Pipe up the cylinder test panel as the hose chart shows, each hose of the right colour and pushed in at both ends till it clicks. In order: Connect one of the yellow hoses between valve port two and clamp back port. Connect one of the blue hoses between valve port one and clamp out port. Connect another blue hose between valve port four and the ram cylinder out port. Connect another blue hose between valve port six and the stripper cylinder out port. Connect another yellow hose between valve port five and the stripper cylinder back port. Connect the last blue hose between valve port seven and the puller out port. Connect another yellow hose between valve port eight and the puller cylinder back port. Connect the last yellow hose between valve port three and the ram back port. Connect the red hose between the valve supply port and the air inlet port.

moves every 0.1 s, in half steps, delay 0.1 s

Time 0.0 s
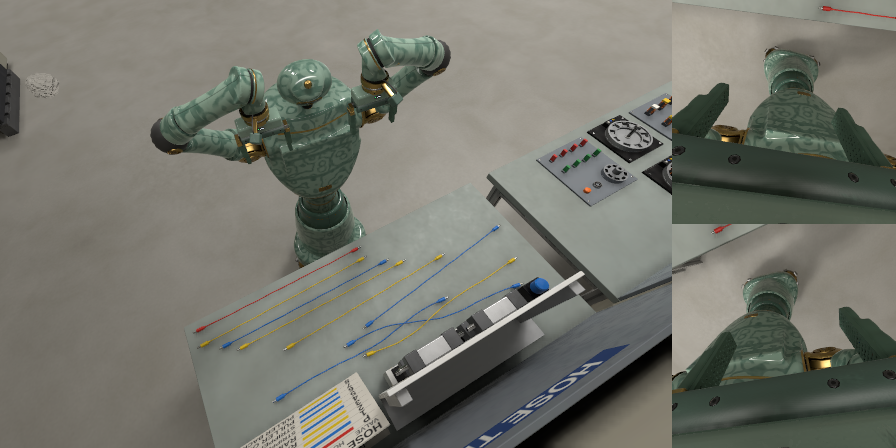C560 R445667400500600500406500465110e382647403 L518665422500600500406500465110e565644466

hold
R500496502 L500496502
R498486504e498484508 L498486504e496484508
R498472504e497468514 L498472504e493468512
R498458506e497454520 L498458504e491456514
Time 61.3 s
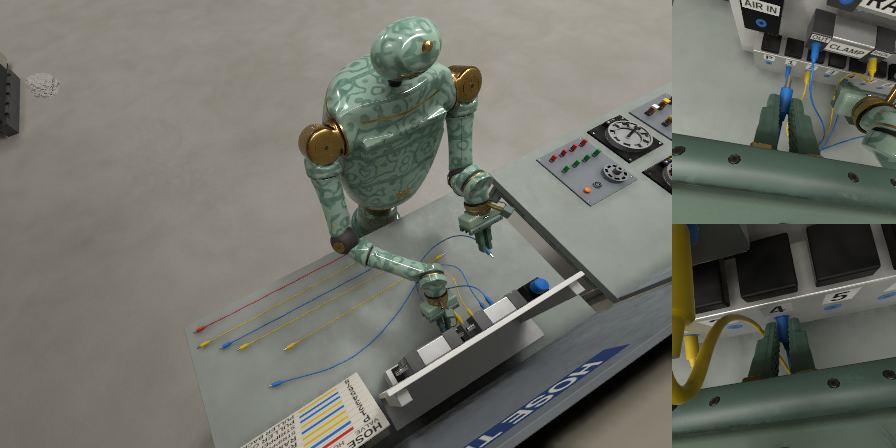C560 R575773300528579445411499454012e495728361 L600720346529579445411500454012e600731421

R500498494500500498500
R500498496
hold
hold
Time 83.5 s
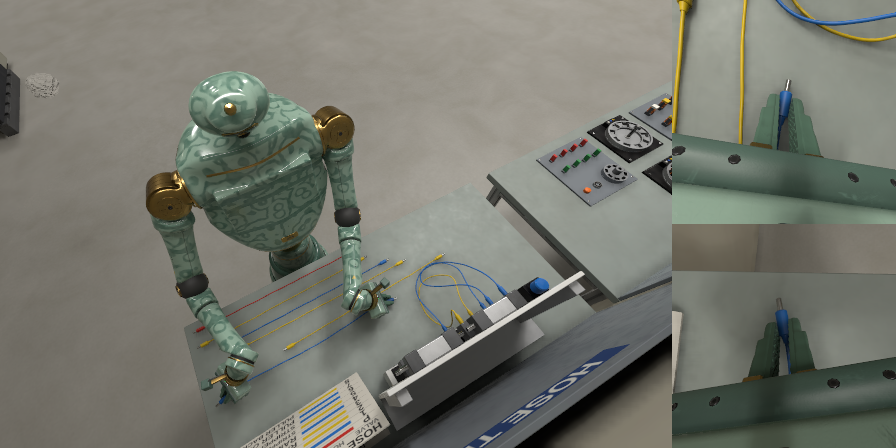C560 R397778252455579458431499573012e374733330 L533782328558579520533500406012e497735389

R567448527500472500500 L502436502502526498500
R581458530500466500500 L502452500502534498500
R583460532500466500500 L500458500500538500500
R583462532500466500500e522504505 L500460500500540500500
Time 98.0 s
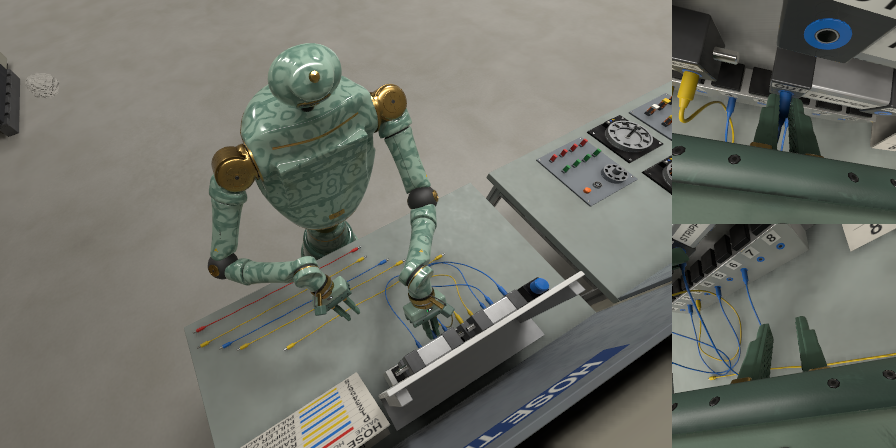C560 R500747307559571462420544458026e399725342 L557743290528579446411500454012e558714388

hold
hold
L500500500500500500500
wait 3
L500500500500500500514
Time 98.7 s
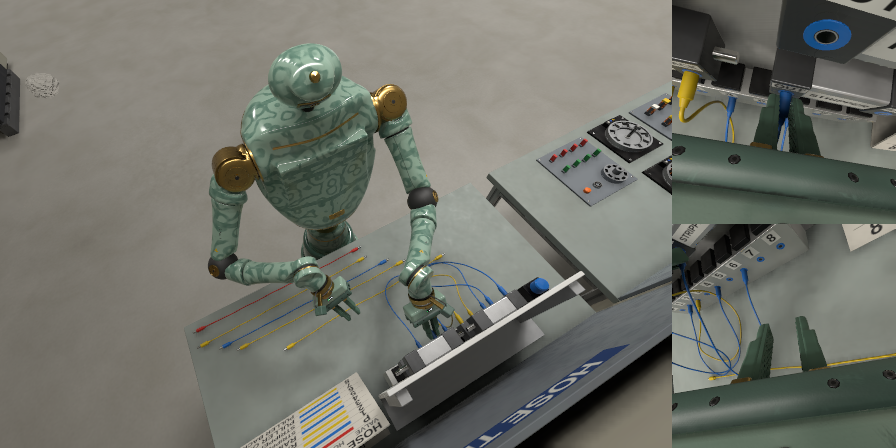C560 R501747307559571462420544458026e399725342 L557743290528579446411500454012e558714388

hold
hold
R484498497500508506500 L489492524498500500500
R460496492499520512500 L475482561
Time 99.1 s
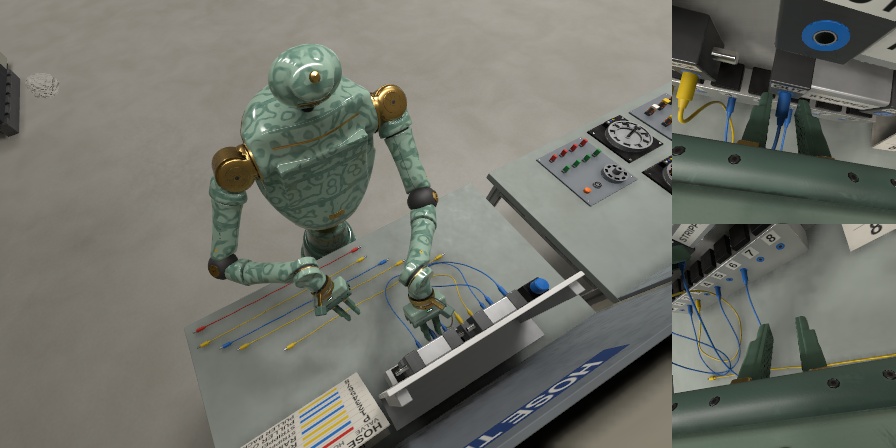C560 R500747306558572462420543459026e399725342 L557743290528579446411500454026e558714388

R444494490497526518500 L476482589498494500500
R439494489497530520500 L494488600498482500500
R439494485497532518500 L514496601500470500500
R441494485497530518500 L528502601502464498500e481544559
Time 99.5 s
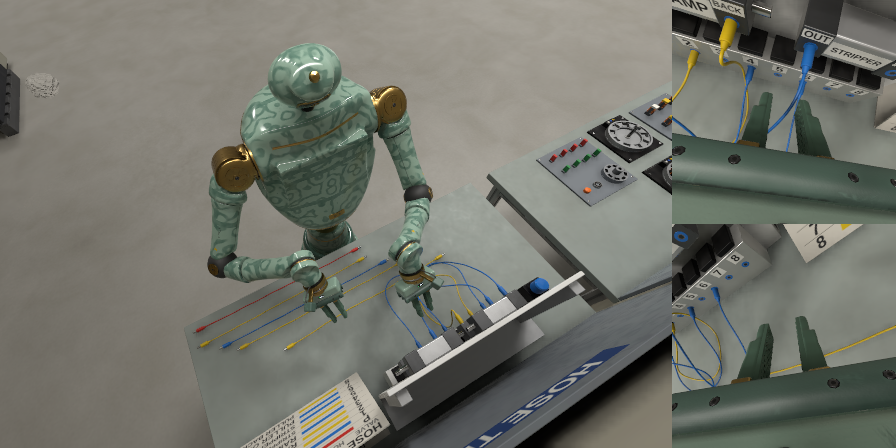C560 R489746304541577451409532475026e398725344 L554740309532579447415499447026e558723399

R439492487497530520500 L532504603502462498500e477540559
R439492489497532520500 L535504605502462500500e469540561
R439494489497532520500 L535504605502462500500e461538560
R441496489499530520500 L535504605502462500500e457536560
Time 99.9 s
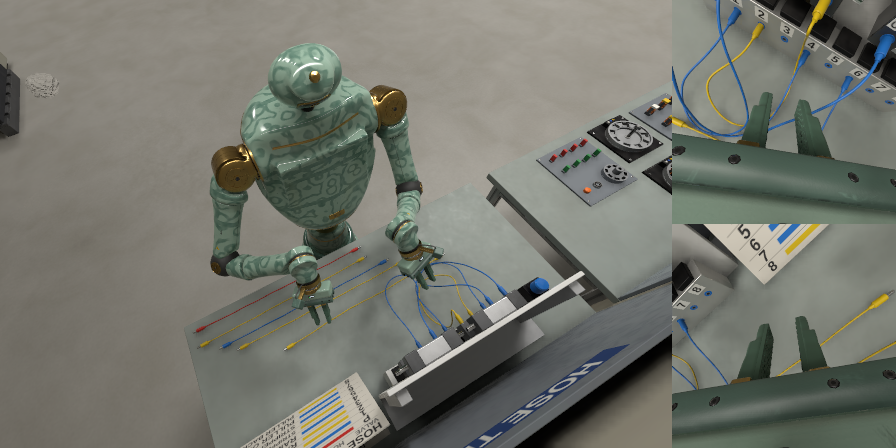C560 R476744301518580443402519495026e400727346 L561740330545579458432499427026e553732413

R443502488499530520500 L534506603502460498500e457530560
R446506490497532520500 L534510601502460498500e458524558
R450514490497532518500 L532520591502462500500
R452522492499532514500 L529532577502462500500
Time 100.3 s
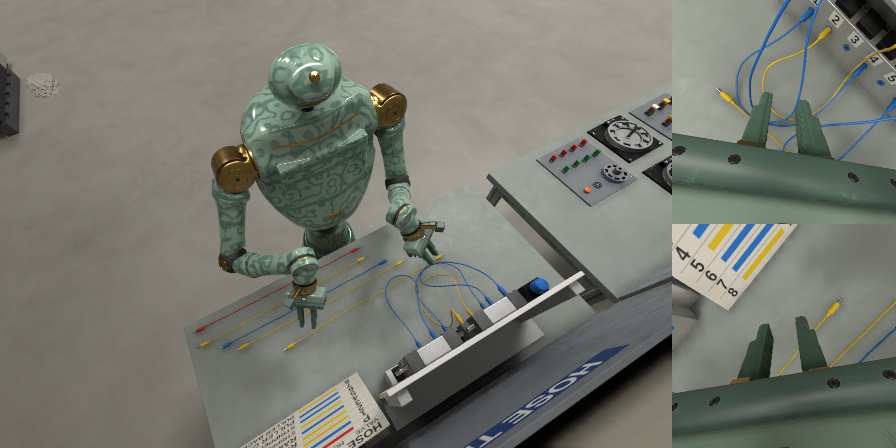C560 R464745298494580440402506517026e404731350 L567742351554579472454499411026e545739425

R454534490498534510500e511512520 L527544559500462498500
R458546490500536506500e503508514 L526554545500462498500
R462560490500536502500 L523562533502462500500
R468570491500536500500 L523570525502462500500e494502508
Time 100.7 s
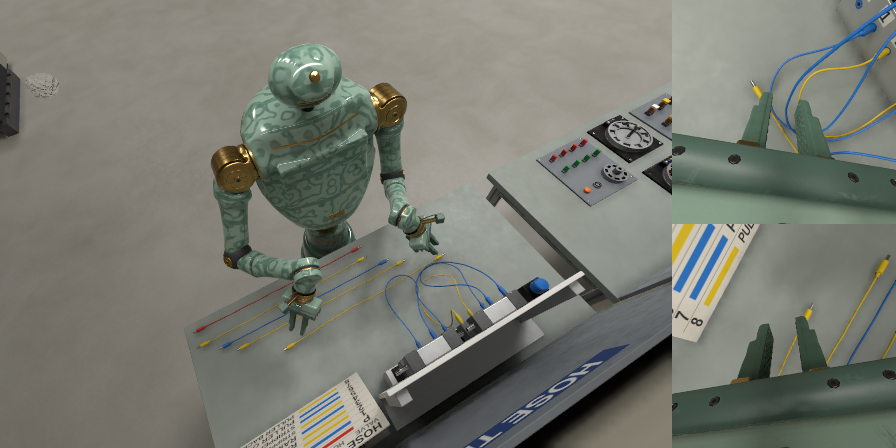C560 R455753296475579444409500541026e406734354 L573752363560579487480499402026e541741435

R472574493500536500500 L521576519500462500500e498500504
R476576493500534500500 L521576519500464500500e498500500
R482556495500524500500 L515556513500474500500
R490524498500512498500 L506524506
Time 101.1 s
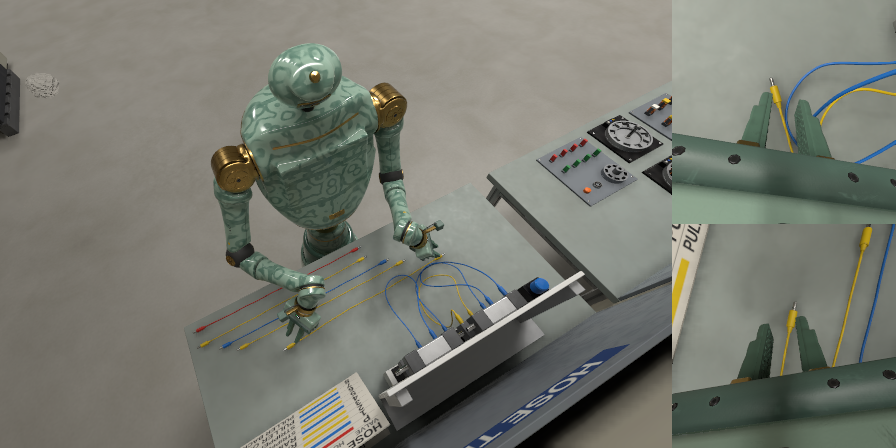C560 R449769294461579453422499563026e407735356 L578768367561579505507500400026e540741435

hold
hold
L500500502500500500500
hold
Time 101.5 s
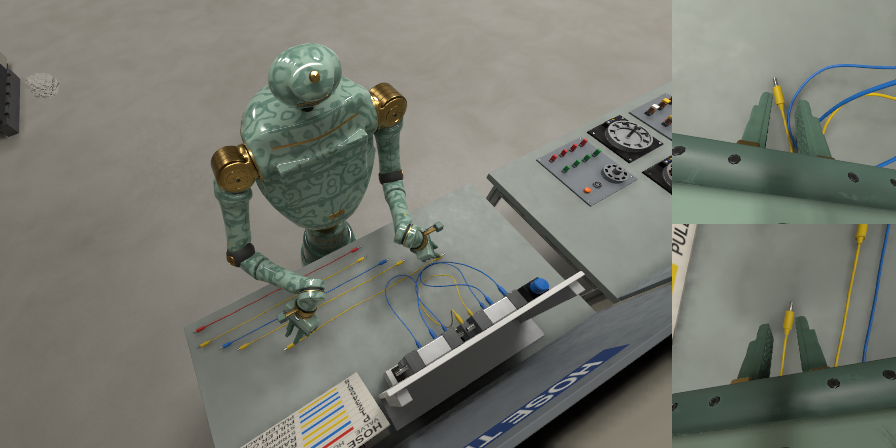C560 R448771294461579454424500565026e408735356 L578770368561579506510500400026e539741435

R500504500500502500500 L502504500500496500500
R494522494500514500500 L506520500500482500500
R489540488500526500500 L512538501500470500500
R489548486500530500500 L516548501500464500500
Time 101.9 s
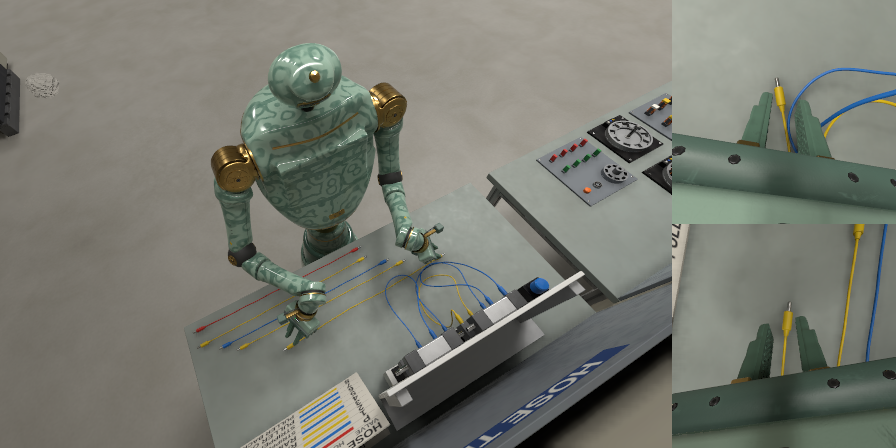C560 R447774294457579457429500570026e409735356 L579773368561579511519500402026e538741434

R489548488498528500500e526498489 L516548503500466500500
R490542492498518500500e511496485 L514544505498476500500
R492534494 L510538506498488500500
R494520498 L506522504
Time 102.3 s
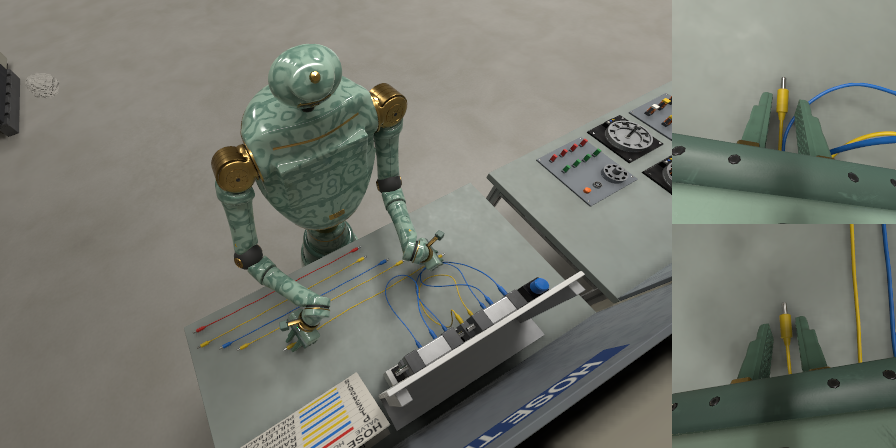C560 R445784291450579464442500581026e414735354 L583783368557579524539500408026e537740427

L502506502
R500500500502500500500
hold
hold
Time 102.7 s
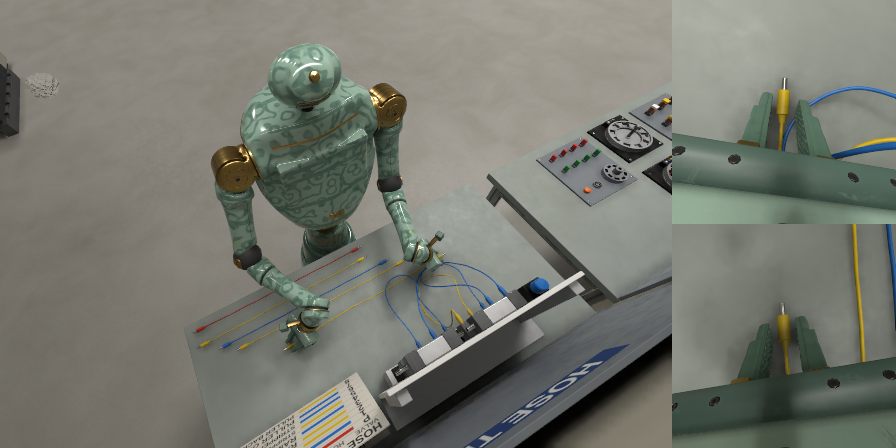C560 R445785291450579464441500581026e414735353 L583784368557579524540499408026e537740427

R502500500500500500474 L500506502502500502475
hold
hold
hold
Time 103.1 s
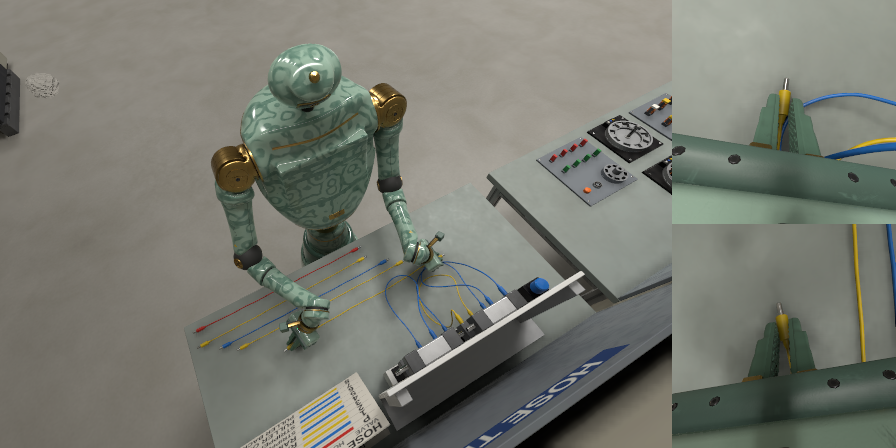C560 R445785291450579464442500581012e414735353 L583784368557579524540499408012e537740426

hold
hold
R500464500 L500458500e494500498
R504432500 L500416496500504502500e484498491
R512426501498494500500e523510523 L501412488500514500500e492498492
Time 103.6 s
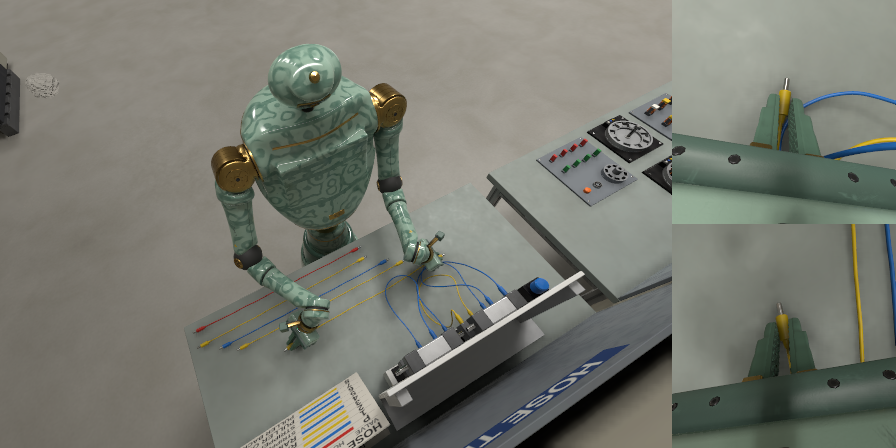C560 R445783291450579464441500581012e414735354 L583781368556579524539500408012e537740426

R520440503498488502500 L503436480502526498500
R530454503500480502500 L505450472502536498500
R538466502500474502500 L505456466500538500500
R542472504500472500500 L502458464500538500500
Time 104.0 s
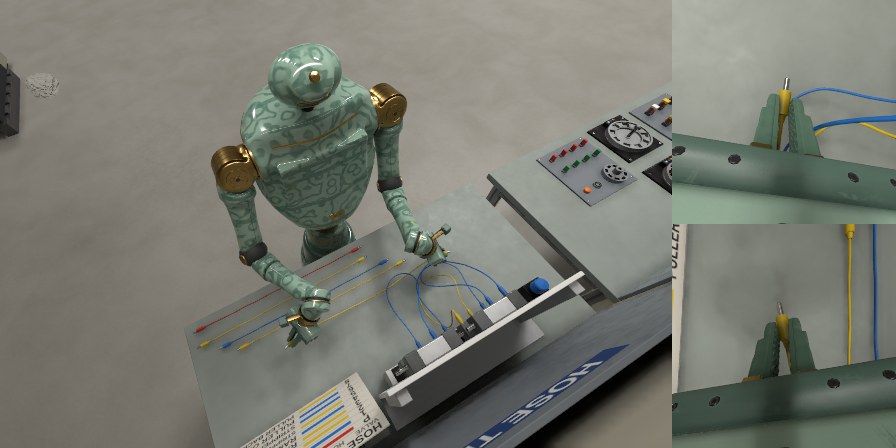C560 R449770291454579460435500576012e418737357 L584766364560579514523500403012e538740426

R542472504500472500500 L501460466500538500500
R544474504500472500500 L499460466500540500500e542494506
R544476504500472500500 L499460466500540500500e544492504
R544474504500472500500 L495464468500538500500e538490504
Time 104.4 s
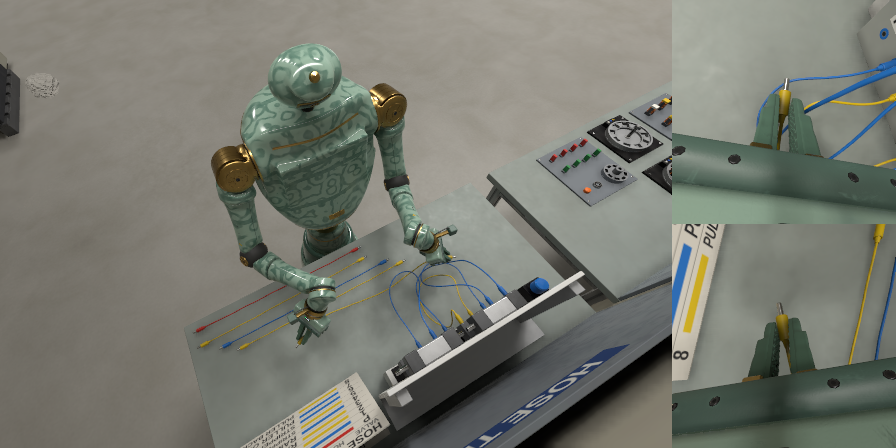C560 R459764292463579451420500560012e419736356 L584758357562579497495500400012e545739427

R544474504500472500500 L487466471498538502500e534492505
R544474504500472500500 L479466473498538500500e530492505
R546474504500472498500 L473470475500538500500e526492503
R546474504500472498500 L465472478500538500500
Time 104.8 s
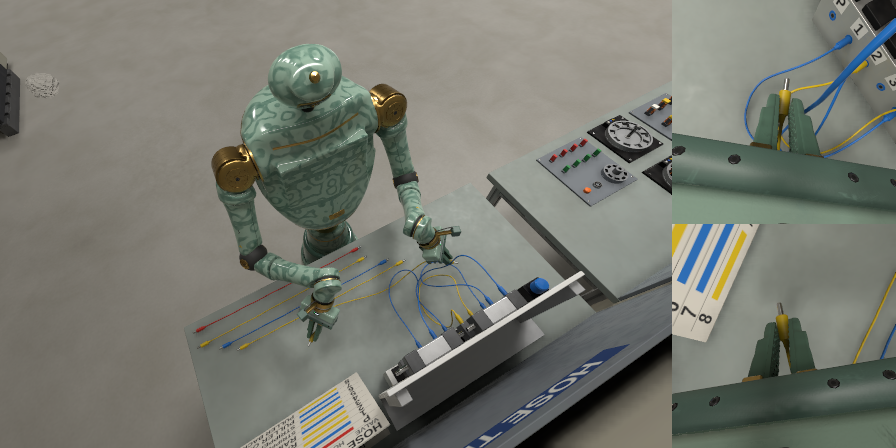C560 R468759293474579444409500542012e419735353 L581750350558579479467500406012e553737427

R544476506500472500500e501488476 L457474480500538500500
R544474506500472500500 L447478482500538500500
R544474506500472500500 L443480482500538502500
R544474506500470500500 L445482482500538502500
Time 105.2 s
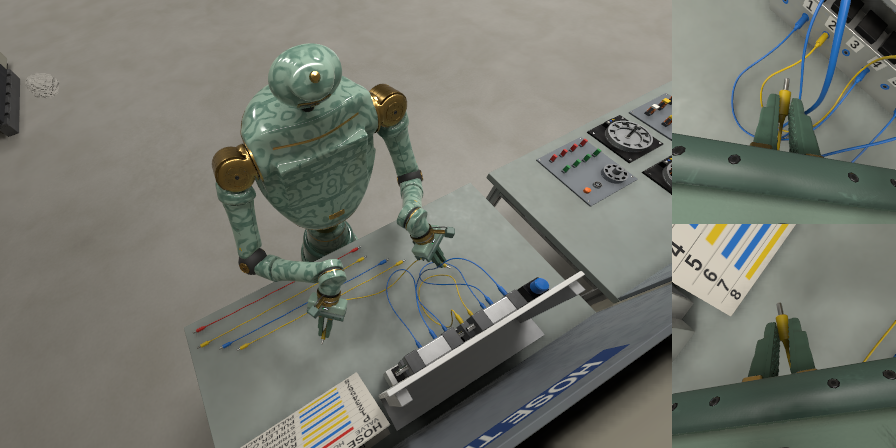C560 R478753294486579440403500523012e420732348 L572745345550579464442500419012e556736428

R544474506500470500500 L447484484500538500500e522490499
R546474506502472500500 L451490482500540500500
R546472506502472500500 L457498478500538502500
R546474508500472500500 L465512468500532502500
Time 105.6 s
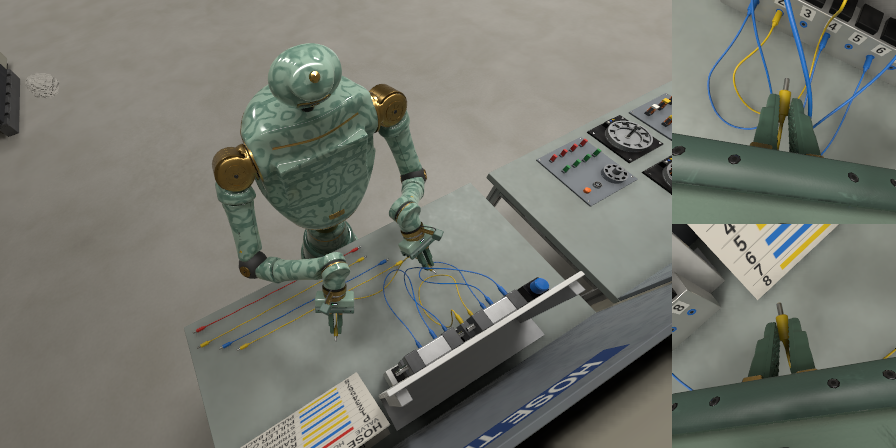C560 R488748295499579439400500502012e422730344 L561742342538579451421501439012e560734428

R544474506500472498500e507482472 L472526455500524500500
R544474506500472498500e507480472 L491548440500514500500
R544474506500472500500e511480476 L511568429
R546474508500472500500e513480477 L525578427
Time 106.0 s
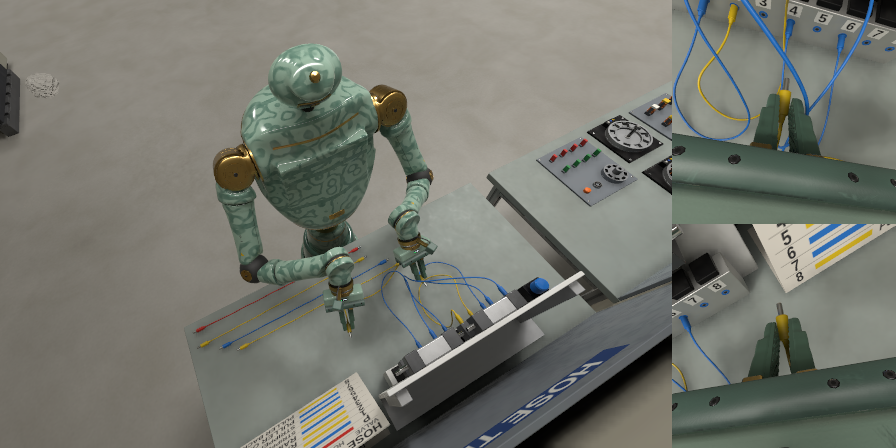C560 R497742297512579440402500481012e424726339 L555748332529579446411501454012e564732424

R546474508500472500500 L527582429
R544474508500472500500 L527582431
R540476508502472500500 L527574435
R524484505 L518546459
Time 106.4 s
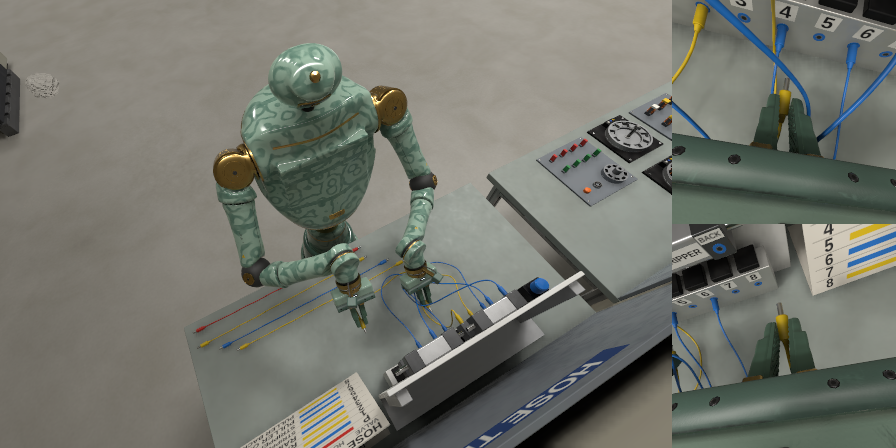C560 R507737298524579443408499461012e428722334 L561765316528579446411501454012e565728416

R508492504500494498500
hold
hold
R500500500
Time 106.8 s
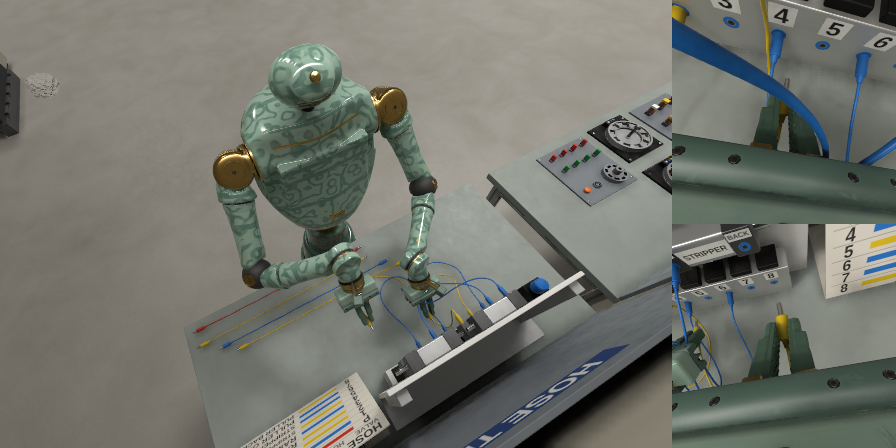C560 R511735299529579446411500454012e429721333 L563771311528579445411500454012e564727412

hold
L502500500
hold
L500500500
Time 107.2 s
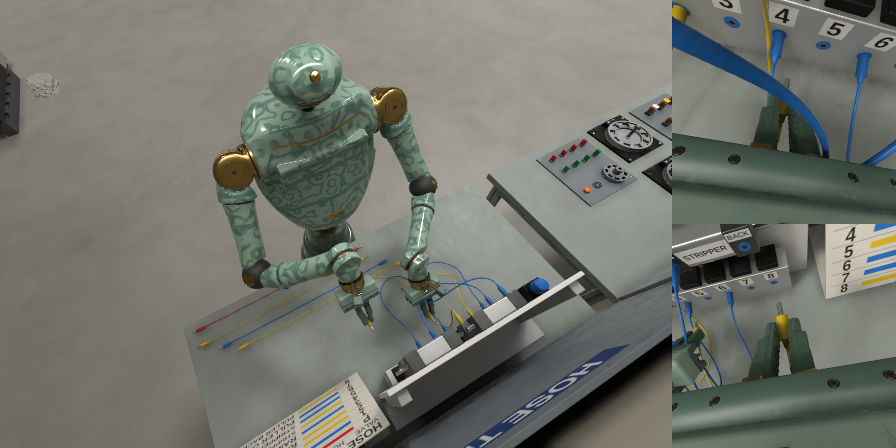C560 R511735299528579446411500454012e429721333 L563771311528579446411500454012e564727412

hold
hold
hold
L489500478
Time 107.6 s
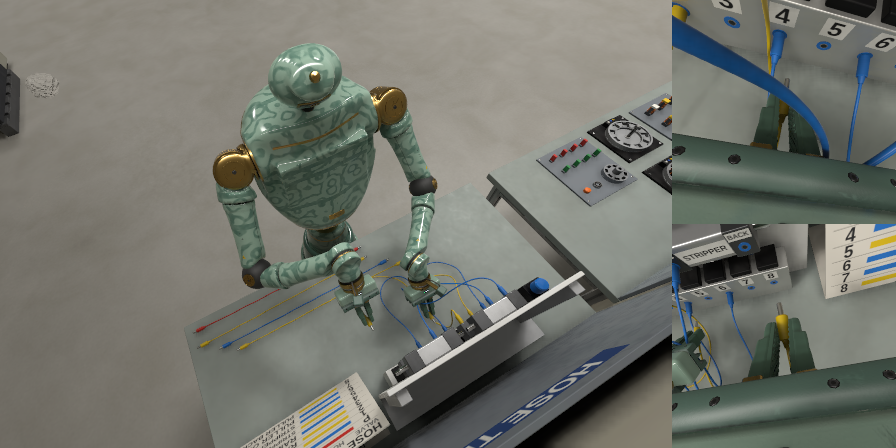C560 R511735299528579446411500454012e429721333 L563771311528579446411500454012e564727412

L480502455
L480502447
L486502453498502500500
L496500464
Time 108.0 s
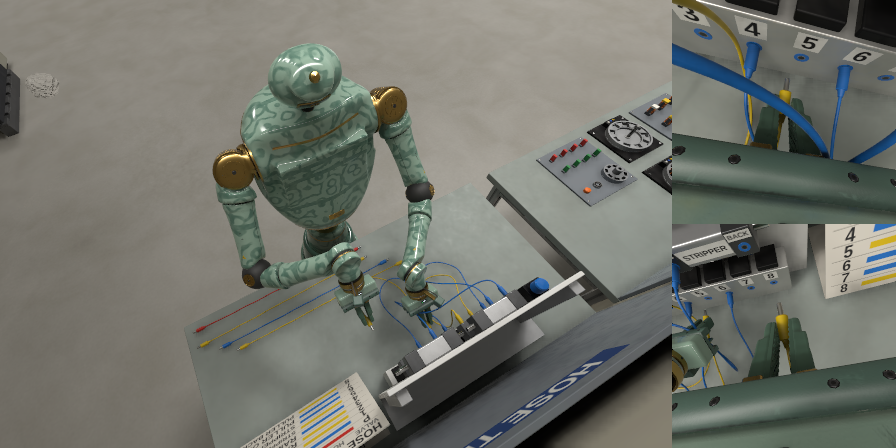C560 R511735299528579446411500454012e429721333 L560772302528579446411500454012e560726404

L505498474
L509498480
L509498480
L511498481
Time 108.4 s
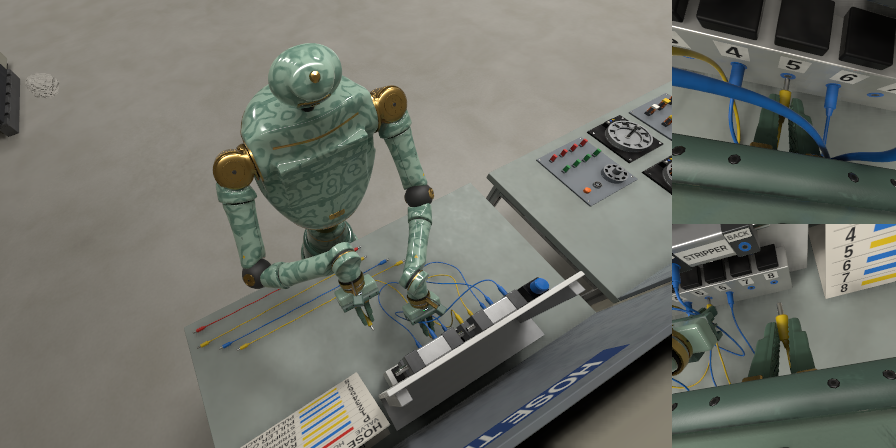C560 R511735299528579446411500454012e429721333 L561772296528579445411500455012e558723399

L509498482
L511498477
L511498477
L513498477
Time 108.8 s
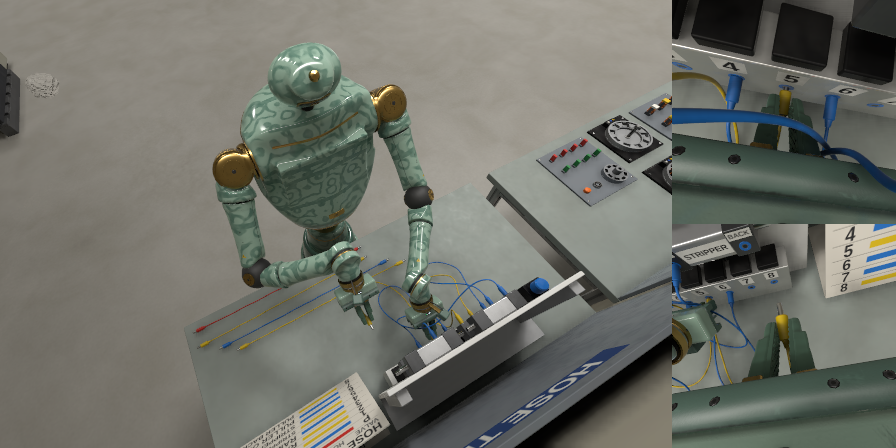C560 R511734300529579446411500454012e429721333 L563772294527579446411500455012e557720395

hold
L504498494
L500498500
L498498502e508502508
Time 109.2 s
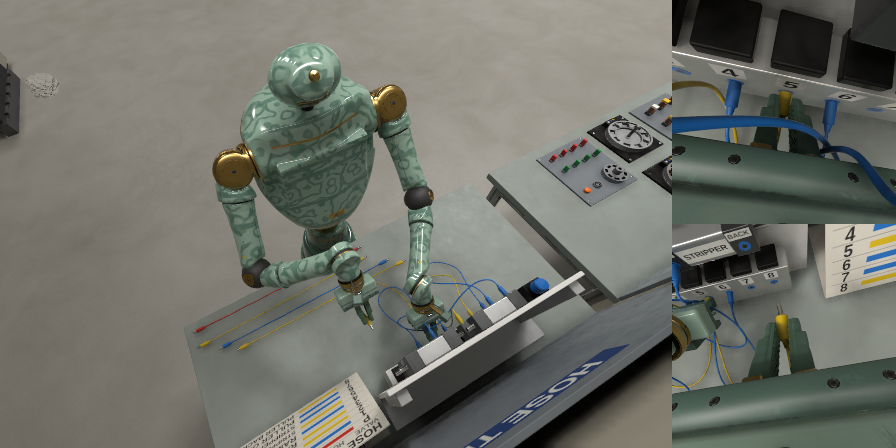C560 R511735299529579446411500454012e429721333 L563772293527579446411500455012e557720394

hold
hold
hold
L500498500500500500514
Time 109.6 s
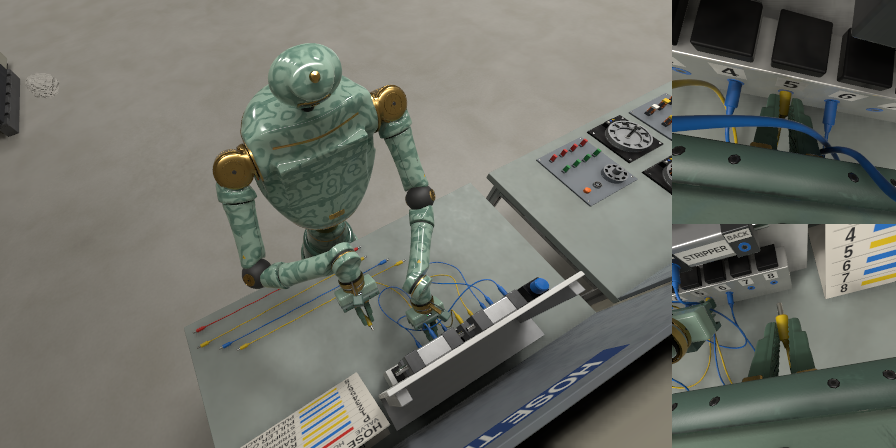C560 R511735299528579446411500454012e429721333 L563772293528579445411500455012e558720395

hold
hold
hold
R500500500 L496498508
R504504494 L478486541
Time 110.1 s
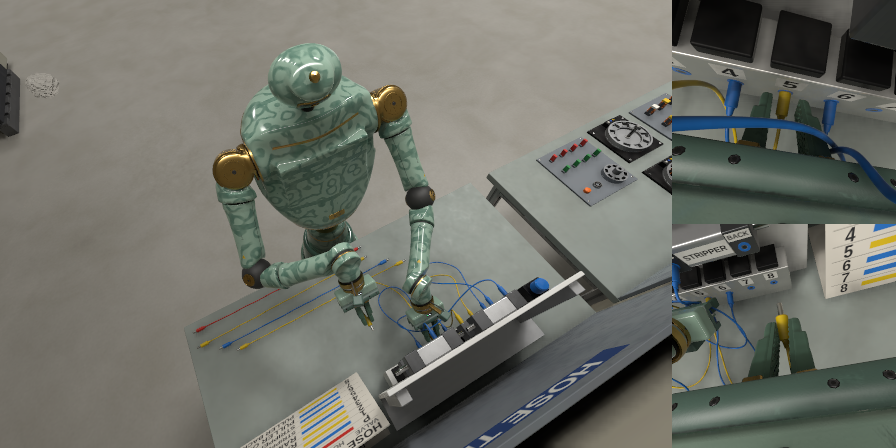C560 R511735299528579446411500454012e429721333 L563772293528579445411500455026e558720395

R507508486 L461474578
R509508486 L460464598
R509508486 L470454597e515536577
R509510484 L492442592e523522569
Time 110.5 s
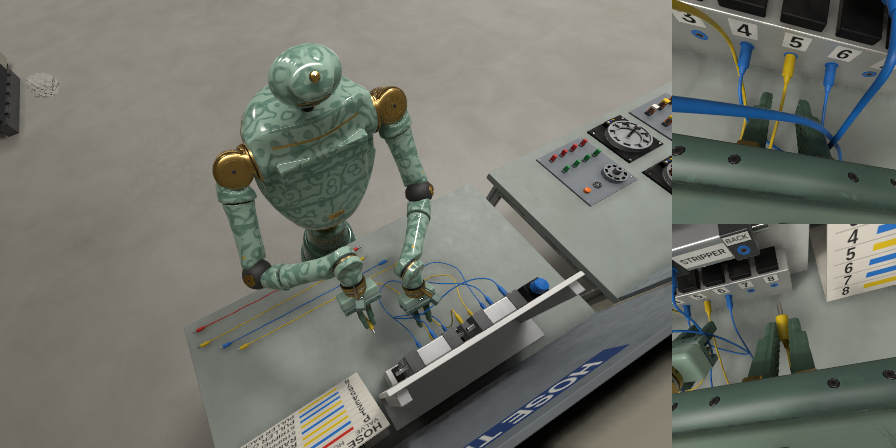C560 R512736297528579446411500454012e429720332 L557767306527579445411500455026e560727407

R509510482 L512432586e527512563
R511510483 L524426581e526506557
R511510485 L526422581e524502551
R509510486 L526422581e522500547
